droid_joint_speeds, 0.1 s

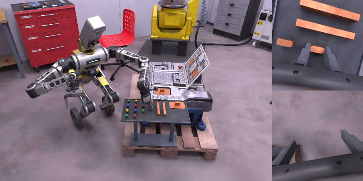R joints 64 64 -53 135 63 -109 89, 388 -283 613, 39 -23 -89, -50 -87 0, 110. L joints 83 28 -91 71 64 -86 97, 590 224 509, 23 29 -93, 79 -62 1, 33. Torso joints 13. Base. Camera 1522 -571 1505, -67 47 -57, 58 82 -1

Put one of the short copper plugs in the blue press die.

[0.00, 0.01, 0.00, 0.01, 0.00, 0.00, 0.00, 0.00, 0.06, 0.02, 0.04, 0.04, 0.03, -0.08, -0.02, 1.00, 0.000, 0.000, 0.000, 0.00]
